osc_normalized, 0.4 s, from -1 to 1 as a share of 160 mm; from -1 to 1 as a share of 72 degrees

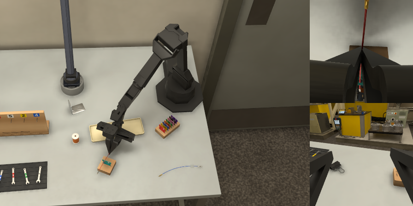R 267 -588 139, 93 35 -10, 35 -94 1, 66. L 353 149 27, 55 -29 -79, 47 88 0, 0. Camera 1200 125 1571, -57 12 -81, 10 99 7

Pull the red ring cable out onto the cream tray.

[0.000, 0.000, 0.000, 0.000, 0.000, 0.000, -1.00, -0.065, 0.061, 0.047, 0.052, 0.057, 0.007, 1.00]
